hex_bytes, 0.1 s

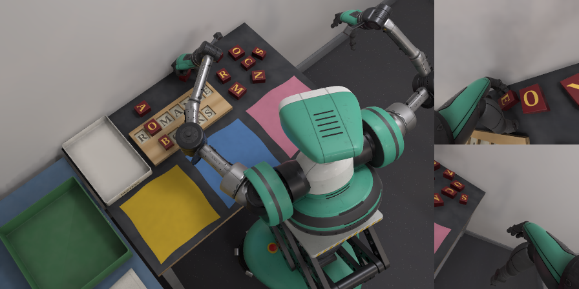R 406 1341 1078, 0 100 0, -47 0 88, 96, tips 15 -12 123, 21 106 124, 4 106 125, -13 107 122, -28 104 102. L -167 1496 1033, -4 99 -9, 89 0 -45, 64, tips 15 -7 124, 24 -86 125, 7 -86 126, -10 -40 66, -21 -39 60. Base. Camera 1520, -3 90 44, 100 4 0

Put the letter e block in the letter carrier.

8008008008008008000008008008008008008008008008008008008008008008008008008008008008005F77FF7E1800800829800800836800800800800800800800800800800
